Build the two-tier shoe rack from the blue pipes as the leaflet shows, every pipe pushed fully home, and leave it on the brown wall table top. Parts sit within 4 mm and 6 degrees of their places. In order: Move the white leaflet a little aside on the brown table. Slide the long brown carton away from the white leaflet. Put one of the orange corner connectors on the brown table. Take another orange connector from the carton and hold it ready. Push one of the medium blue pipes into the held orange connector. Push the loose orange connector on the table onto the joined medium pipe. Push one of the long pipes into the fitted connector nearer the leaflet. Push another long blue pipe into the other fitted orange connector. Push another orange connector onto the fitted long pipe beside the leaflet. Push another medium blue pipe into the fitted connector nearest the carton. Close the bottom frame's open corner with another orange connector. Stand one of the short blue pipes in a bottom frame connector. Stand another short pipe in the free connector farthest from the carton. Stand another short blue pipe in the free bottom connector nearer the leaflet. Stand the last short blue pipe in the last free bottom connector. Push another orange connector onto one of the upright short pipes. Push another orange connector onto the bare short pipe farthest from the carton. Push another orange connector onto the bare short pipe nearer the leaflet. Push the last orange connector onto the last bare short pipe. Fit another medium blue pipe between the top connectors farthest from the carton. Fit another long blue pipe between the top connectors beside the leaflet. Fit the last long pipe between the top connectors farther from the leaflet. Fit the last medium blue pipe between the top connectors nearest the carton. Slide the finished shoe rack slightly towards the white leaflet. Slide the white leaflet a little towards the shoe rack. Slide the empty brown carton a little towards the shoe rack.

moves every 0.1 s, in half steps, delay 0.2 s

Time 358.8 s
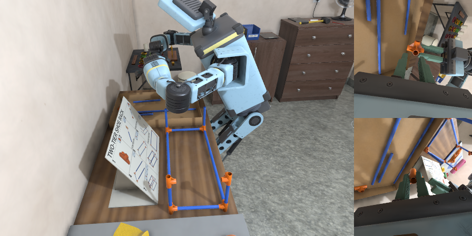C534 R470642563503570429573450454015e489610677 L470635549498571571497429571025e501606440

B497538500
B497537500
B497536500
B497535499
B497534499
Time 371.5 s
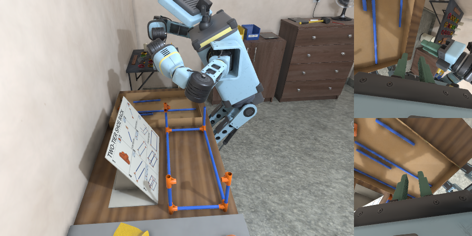C534 R475634585499600500565500576023e472581663 L475618554498571571498429571025e521601457

B501489500
B501493500
B500497500
hold
hold
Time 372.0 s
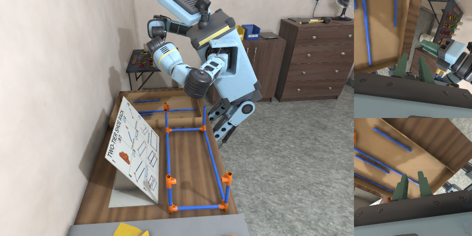C534 R474634592499600500565500576023e471581669 L475618560498571571498429571025e521601462

hold
hold
R498490516488524498500 L477520504491498501500
R496478533476550495500 L453542505484496502500
R492474542471560493500 L434556511478496502500
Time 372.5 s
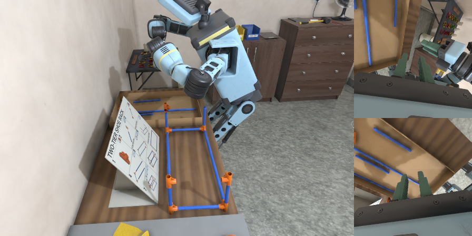C534 R474634592500600499567501574023e472581672 L474618560498571570498430571025e519601463

R492476542469560490500 L421564510473494503500
R496474539469560486500 L417568509471492504500e433500545
R496472539470558482500 L417568509470492506500e436496548
R495472541472556478500 L419566509472494506500
R494474543471556474500 L419568509472494506500
